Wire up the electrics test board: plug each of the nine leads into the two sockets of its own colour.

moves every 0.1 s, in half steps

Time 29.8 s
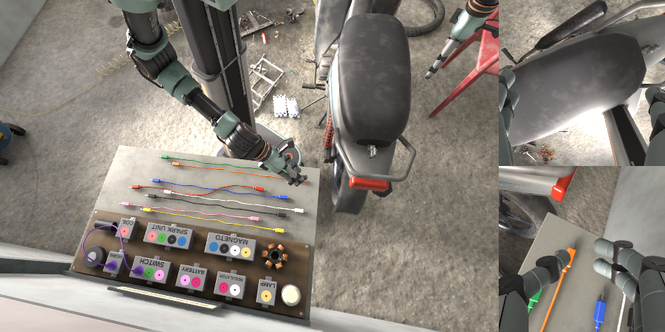C565 R524695326569570482518460410023t500480646i512520647m488519647e428622382 L628656399500600500436500423126t500575645i512426647m488426647e569620447

R505536507504502494500
R500518500
R498506501
hold
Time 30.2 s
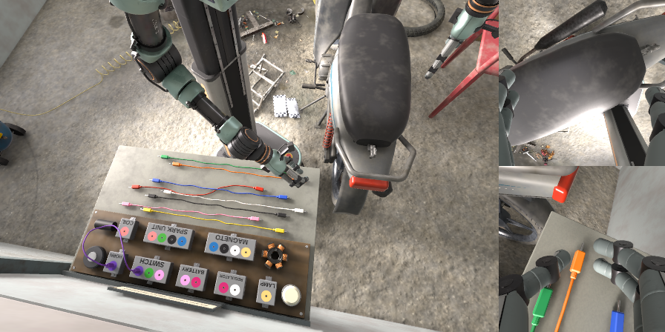C565 R526702327572568483514462409023t500480646i512520647m488519647e430623381 L628656399500600500436500423126t500575645i512426647m488426647e569620447

hold
R496510501t500505500i500495500m500495500
R496522500
R496524500t500505500i500495500m500495500
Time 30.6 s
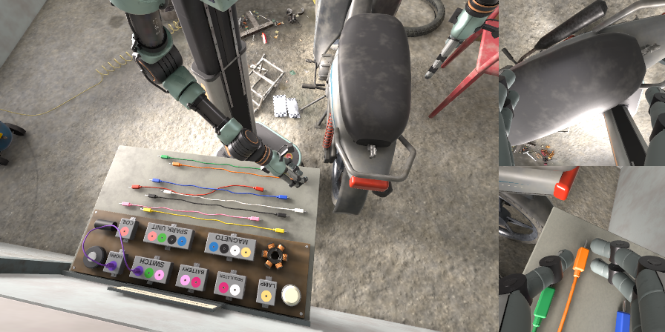C565 R526705327572568483515462409015t500484646i512516647m488516647e431623380 L628656399500600500436500423126t500575645i512426647m488426647e569620447

R497518499t500505500i500495500m500494500
R498510501t500505500i500495500m500495500
Rt500505500i500495500m500494500
R498504501501500502500t500499501i500495500m500499500
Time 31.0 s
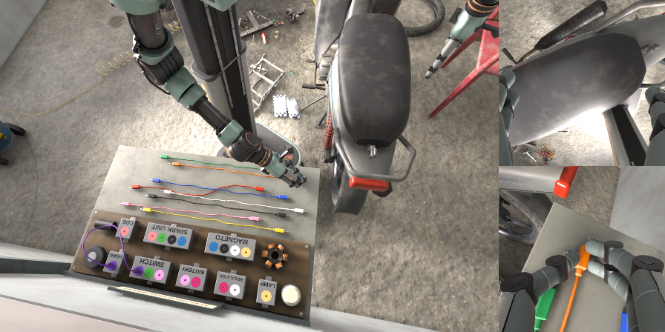C565 R525706327572567483514462409005t500489645i512511647m488512648e432624380 L628656399500600500436500423126t500575645i512426647m488426647e569620447

R498504501t500498500i500495500m500499499
Ri500495500
Rt500504499i500497499m500494498
Rt500515494i500490495m500485495
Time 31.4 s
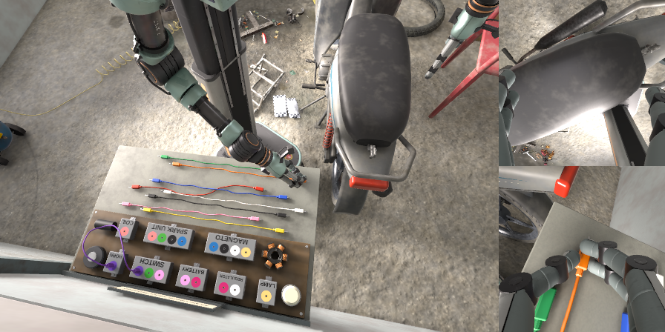C565 R526707327571568483514462409002t500490644i512506646m488513647e432624380 L628656399500600500436500423126t500575645i512426647m488426647e569620447

Rt500524487i500483490m500478490
Rt500525485i500482490m500474488
Rm500473486
Rt500522487i500488493m500472486
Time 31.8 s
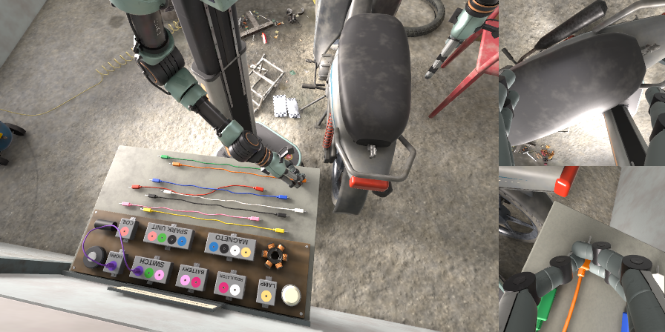C565 R525707327571568483515462409000t500494643i512499642m488513647e432624380 L628656399500600500436500423126t500575645i512426647m488426647e569620447

hold
R498498501
R496482500
R490464497499498503500t500519489i500490494m500474487
R474442495495494510500t500514493i500495497m500478490
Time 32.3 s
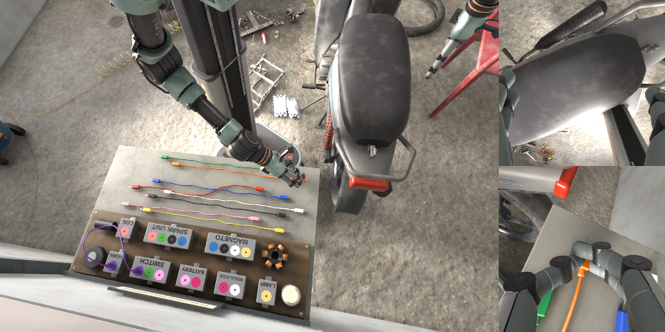C565 R525704327571568483515462409000t500494643i512499642m488513647e430623380 L628656399500600500436500423126t500575645i512426647m488426647e569620447

R457428489493490520500t500508497i500499500m500483493
R429426478488488530500t500507497i500499500
R407436472487488537500t500511495i500497498m500482492
R391448468487490544500t500514493i500494497m500480491
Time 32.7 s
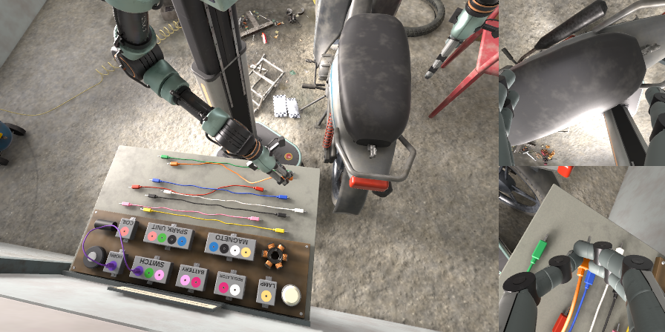C565 R511689323557581483531460414000t500493644i512500644m488513647e417618379 L628656399499600500436500423126t500575645i512426647m488426647e569620447

R387462465488490547500t500517490i500492495m500477489
R385472463488490552500t500519489i500490494m500475488
R383478464489492554500t500521487i500489493m500473486
R383482464491492553500t500522487i500488493m500472485
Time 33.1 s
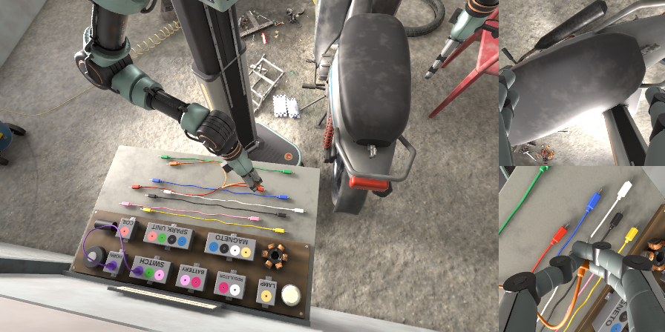C565 R486683316526594479549468419000t500494643i512499642m488513647e403611366 L628656399500600500436500423126t500575645i512426647m488426647e569620447

R381486465491492555500
R380488463492494557500
R381490465493494554500
R381492465495494553500
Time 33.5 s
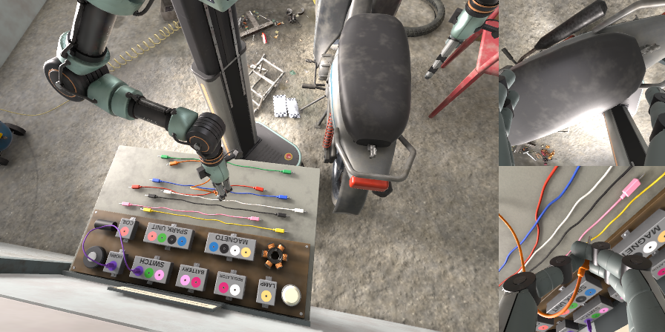C565 R465680309495597475561483423000t500494643i512498642m488513647e396604353 L628656399500600500436500423126t500575645i512426647m488426647e569620447

R378492464495494553500t500519489i500491495m500473486
R381494465496496549500t500520489i500490495
R379494466498496544500t500519489i500491495
R378496464499496541500t500517491i500493496m500475488
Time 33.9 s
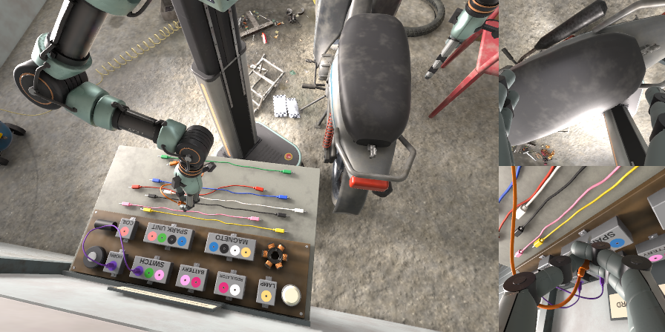C565 R435679300459586471567507426000t500494643i512498642m488513647e391595342 L628656399500600500436500423126t500575645i512426647m488426647e569620447

R380498463499496537500t500511495i500497499m500480491
R380502463500496532500t500507497i500501500m500483493
R381504465501496525500
R382512467501496519500
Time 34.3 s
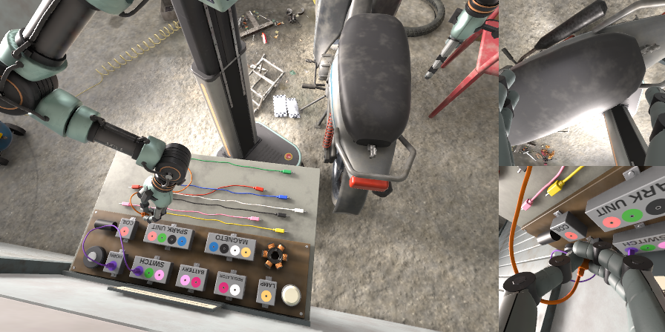C565 R410679292441575470566523428000t500493644i512500643m488513647e387583330 L628656399500600500436500423126t500575645i512426647m488426647e569620447

R391520468501496513500t500510496i500497499m500482492
R408530474502496506500t500508497i500498500m500483493
R430534480502498499500t500511494i500496498m500481491
R457532489t500514493i500494497m500479490
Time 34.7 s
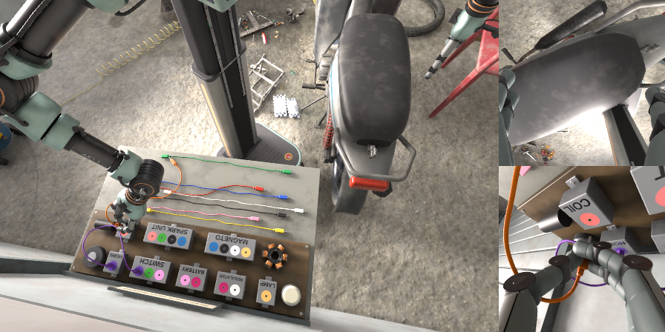C565 R392684287438572469566527430000t500492645i512500643m488512647e386578327 L628656398500600500436500423126t500575645i512426647m488426647e569620447

R476526494t500513493i500495497m500480491
R491516499t500510495i500498499m500482492
Rt500508497i500499500m500483493
hold
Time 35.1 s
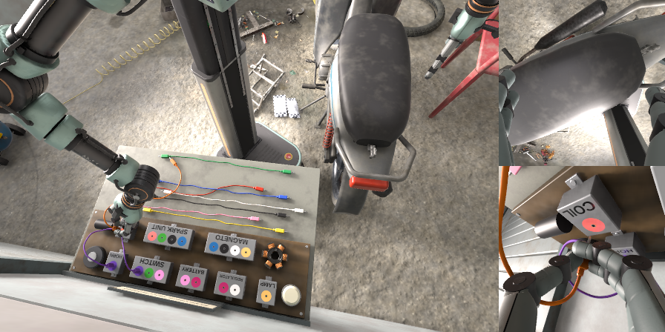C565 R387689285438572469566527430000t500492644i512499643m488512647e387582331 L628656399500600500436500423126t500575645i512426647m488426647e569620447

Rt500508496i500499499
hold
hold
R501502502504500500500
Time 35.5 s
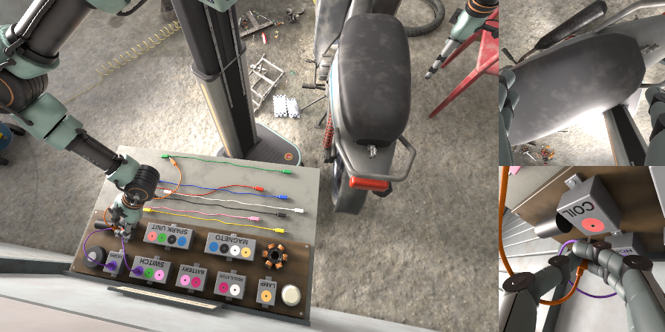C565 R387689285438572469566527430000t500492645i512499643m488512647e386581331 L628656398500600500436500423126t500575645i512426647m488426647e569620447

R501506502506500500500
R501508502504500500500
R500510504
R500510504
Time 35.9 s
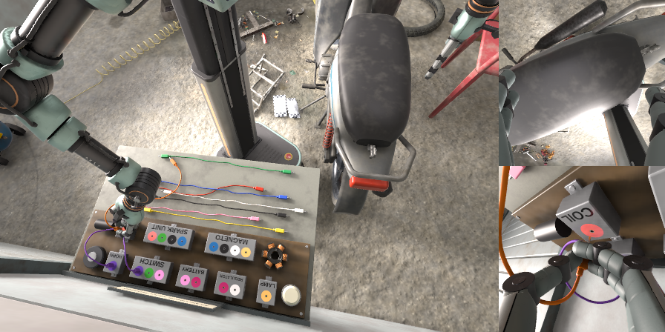C565 R387691285438573472566529431000t500492645i512499643m488512647e387584332 L628656398500600500436500423126t500575645i512426647m488426647e569620447

R499508503
R499508503
R501508502
R500510500
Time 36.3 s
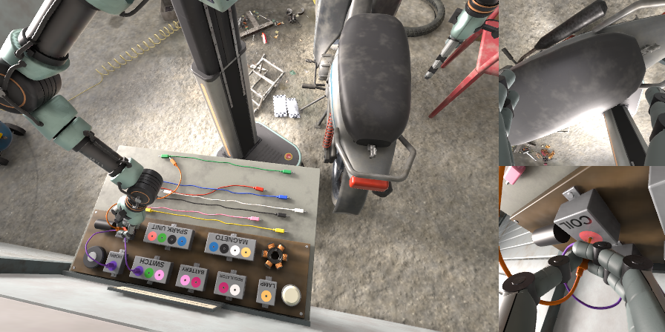C565 R387693285438573471566529431000t500492645i512499643m488512647e388587334 L628656399500600500436500423126t500575645i512426647m488426647e569620447

R499510503
R497510503
R497510503
R497512503t500511495i500498499m500483492
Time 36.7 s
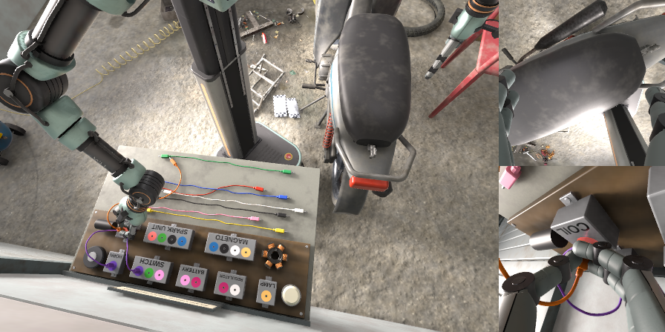C565 R387695285438573471566529431000t500492644i512499643m488512647e389589336 L628656399500600500436500423126t500575645i512426647m488426647e569620447

R495512504t500514494i500496498m500481491
R495514504t500516492i500494497m500479490
R493516505t500519490i500492496m500478489
Rt500521488i500491495m500476488
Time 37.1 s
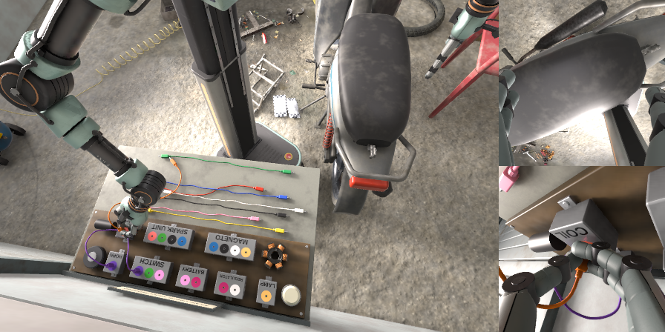C565 R387696286437572470566529431000t500492644i512498642m488511647e389591337 L628656399499600500436500423126t500575645i512426647m488426647e569620447

R496500501t500525484i500489493
Ri500490494
Rm500475488
R499502503500500500500t500523486
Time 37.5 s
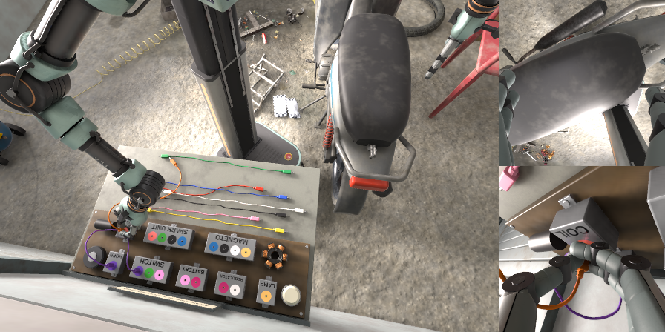C565 R387696285438573471566529431000t500494643i512497642m488512647e389590337 L627656399500600500436500423126t500575645i512426647m488426647e569620447

hold
hold
R497502503501500497500
R495502504502500495500
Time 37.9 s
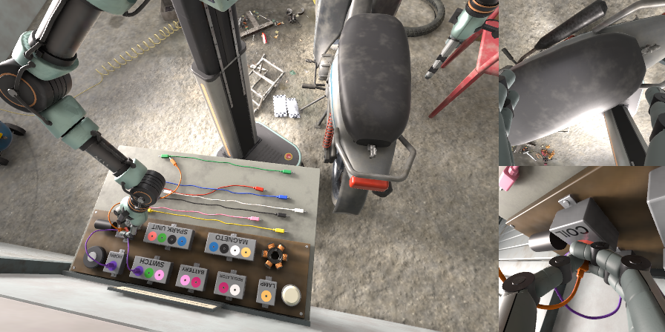C565 R387696285437572471566529431000t500494643i512497642m488512647e389590337 L628656399500600500436500423126t500575645i512426647m488426647e569620447

R495502504502500493500
R493506505
R493510505m500473487
R493514505
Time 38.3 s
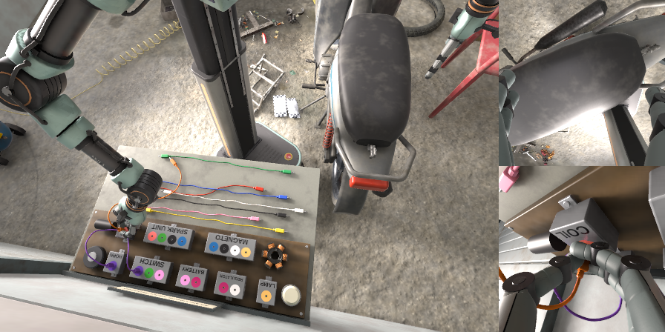C565 R387696286440574470568527431000t500494643i512497642m488512647e388589336 L628656399499600500436500423126t500575645i512426647m488426647e569620447

R493516505
R493518505t500523486m500475488
R491520506
hold
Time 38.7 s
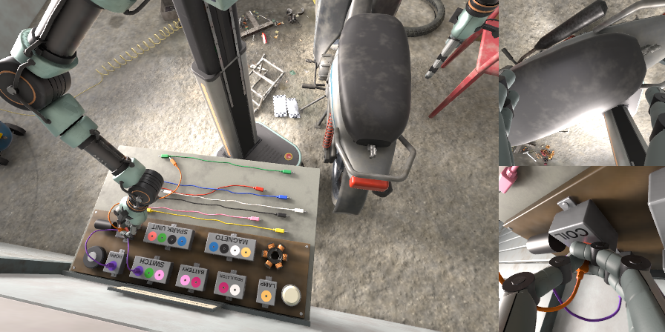C565 R387696285439573470568527432000t500494643i512497642m488512647e389590337 L628656399499600500436500423126t500575645i512426647m488426647e569620447

hold
R493508505t500519490i500492496m500479491
R495500504t500508496i500497498m500492497
R497498503t500499500i500501500m500501500
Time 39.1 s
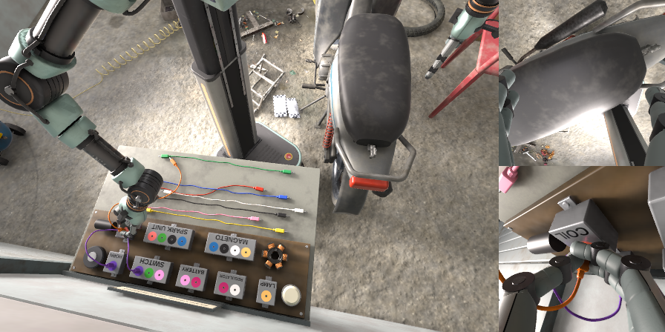C565 R387696286440574470568527432000t500493643i512497642m488513647e388589336 L628656399499600500436500423126t500575645i512426647m488426647e569620447

R497498503502502499500t500498500i500502500m500501500
R500496504t500497500i500503500m500502500
R504490505t500497500i500504500m500503500
R514480509t500491501i500515503m500507499
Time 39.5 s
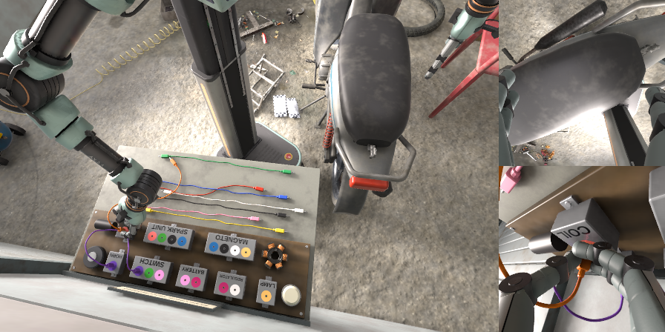C565 R387695286440575471567528431001t500490643i512500642m488516648e388588335 L628656399500600500436500423126t500575645i512426647m488426647e569620447

R522470513503498501500t500491502i500517504m500507499
R530460516513492501500t500492502i500515504m500503500
R534456521527486504500i500509502
R536458527546474508500i500505501m500498500
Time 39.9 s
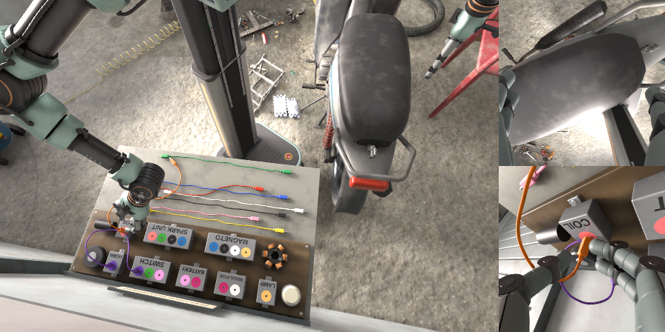C565 R393688289440576475570535438021t500481645i512516646m488521647e387580328 L628656399500600500436500423126t500575645i512426647m488426647e569620447

R537464533561464508500i500503501
R534470543569458507500t500499500
R533478556573456506500
R532488571572454502500
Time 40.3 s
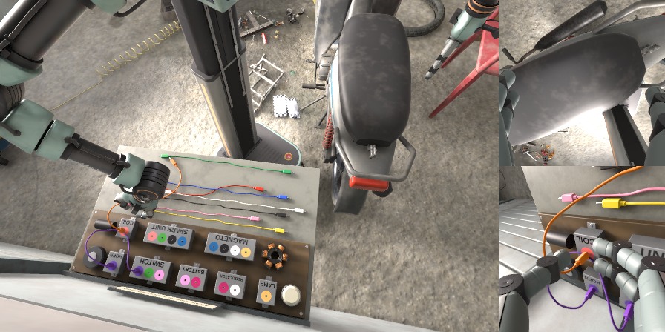C565 R401682298441580496580558484023t500480646i512519647m488520647e390572317 L628656398500600500436500423126t500575645i512426647m488426647e569620447

R530496583568454497500
R526502595568450493500
R526508599567450491500
R526514606568450486500
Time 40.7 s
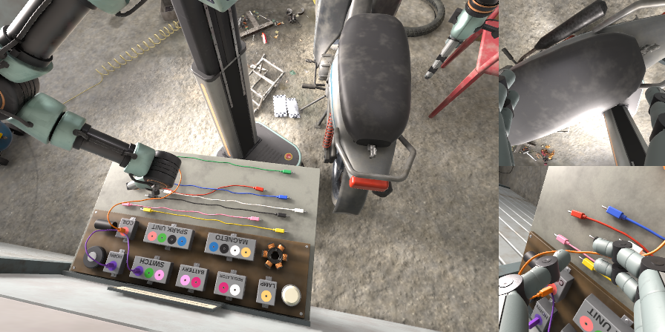C565 R407682317442580515578549540023t500480646i512519647m488520647e387580327 L627656399500600500436500423126t500575645i512426647m488426647e569620447

R526520599566454483500
R522528590567458478500
R520538578566464476500
R513548560566472476500
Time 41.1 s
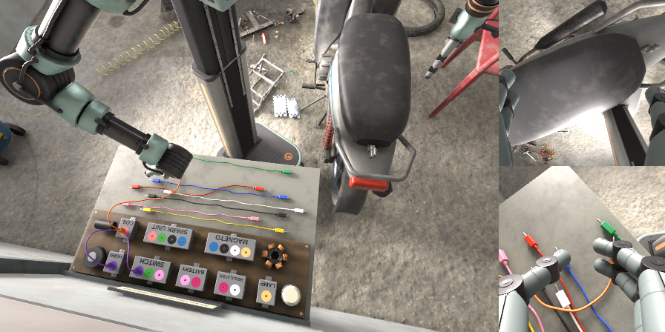C565 R412687335446577533566515574023t500480646i512519647m488520647e389594345 L628656399500600500436500423126t500575645i512426647m488426647e569620447

R507552540563478475500
R505548524555482476500
R503538512542488481500
R500532504528492489500
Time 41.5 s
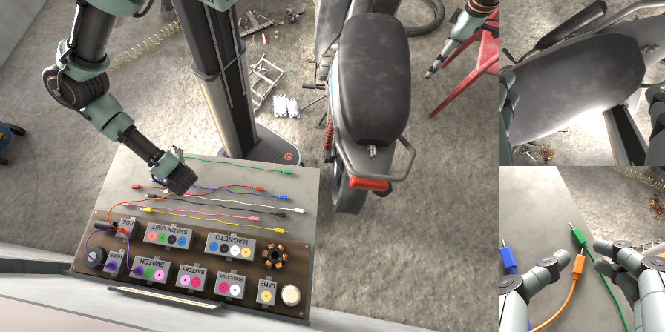C565 R414698343452565558552468579023t500480646i512519647m488520647e399606349 L628656399500600500436500423126t500575645i512426647m488426647e569620447

R499524503513496495500
R499514503
hold
hold
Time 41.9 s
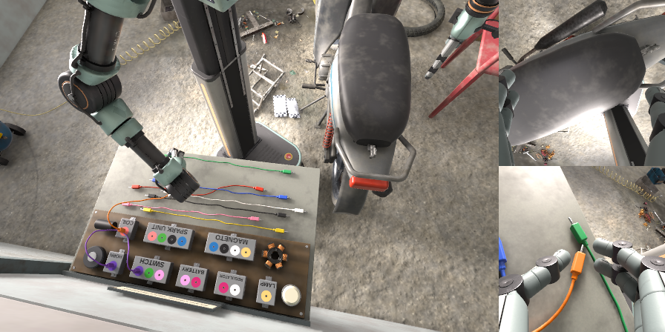C565 R414701343452563561549462578023t500480646i512519647m488520647e402610349 L628656399500600500436500423126t500575645i512426647m488426647e569620447

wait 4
R498500501
hold
hold
hold
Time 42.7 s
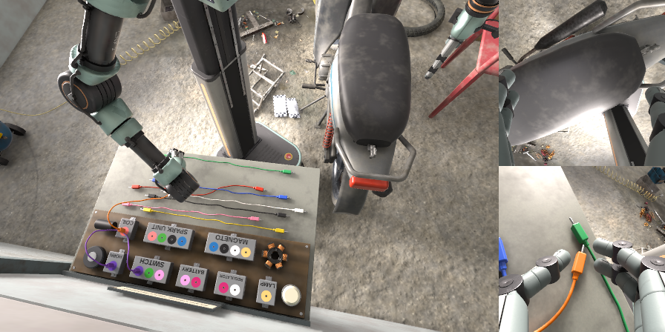C565 R414702343452563561549462578023t500480646i512519647m488520647e402610349 L628656399500600500436500423126t500575645i512426647m488426647e569620447

R503510501501498497500t500505500i500495500m500495500
R503522501500498496500
R503524501500498496500t500505500i500495500m500495500
R500518500t500505500i500495500m500494500
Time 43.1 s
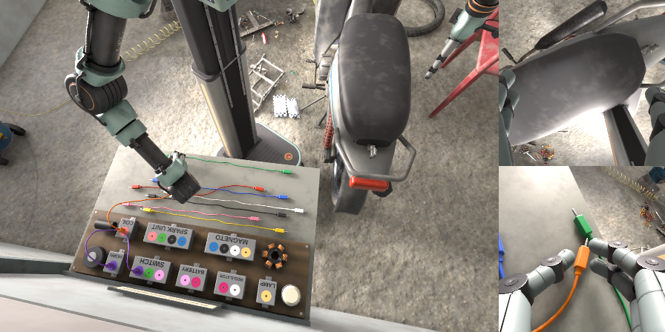C565 R415705343453564561548460578014t500484646i512515647m488516647e405612350 L628656399500600500436500423126t500575645i512426647m488426647e569620447

R501512502499498498500t500505500i500495500m500494500
Rt500505500i500495500m500494500
R501504502t500499501i500495500m500499500
Rt500498500i500495500
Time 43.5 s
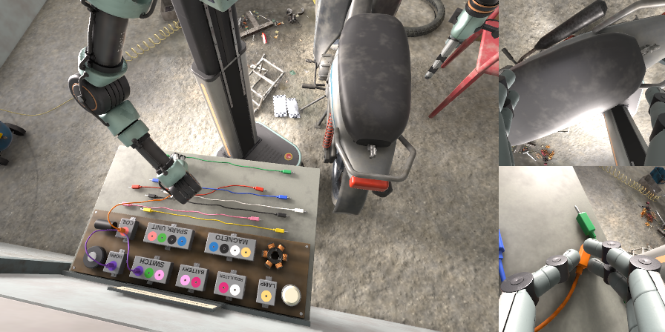C565 R415706343452564560547460579004t500490645i512509647m488513648e406613350 L628656399500600500436500423126t500575645i512426647m488426647e569620447

Ri500494500m500499499
Rt500509496i500493496m500489495
Rt500520490i500487492m500481491
Rt500527485i500482489m500475488
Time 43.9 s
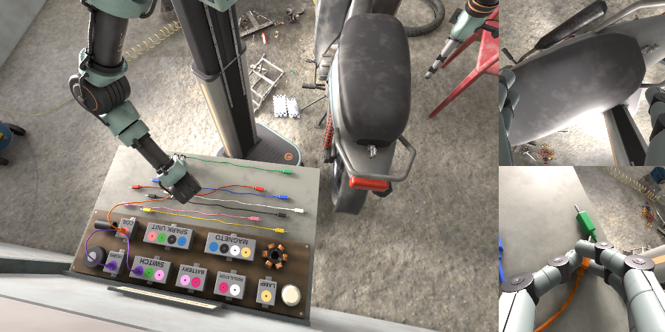C565 R415707343453564560547460579000t500492644i512502644m488512647e406613350 L628656399500600500436500423126t500575645i512426647m488426647e569620447

Ri500486492
Rt500522486m500474487
Rt500522487m500473487
Rt500521487m500472486
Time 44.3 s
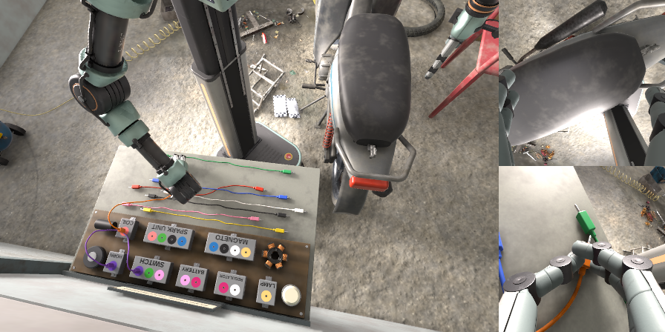C565 R415707343453564560547460579000t500494643i512499642m488513647e406613350 L628656399500600500436500423126t500575645i512426647m488426647e569620447

R499496503
R499482503496500501500
R498464501491502504500t500516491i500493496m500476489
R497446499476504509500t500510495i500497499m500480492
